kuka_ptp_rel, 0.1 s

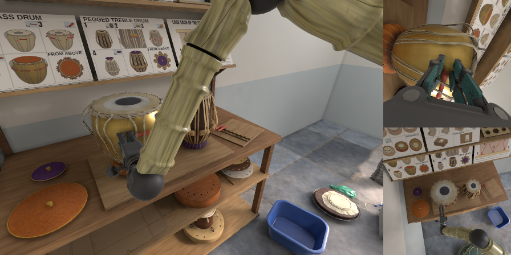R joints 117 -6 20 96 48 87 -115, 910 -133 243, 81 -59 0, -1 -2 100, 22. Torso joints 672. Base. Camera 471 279 581, 38 -80 -46, -90 -43 1

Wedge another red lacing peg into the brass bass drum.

PTP_REL {A1 0.39, A2 -0.57, A3 0.52, A4 1.10, A5 0.69, A6 0.93, A7 0.43}
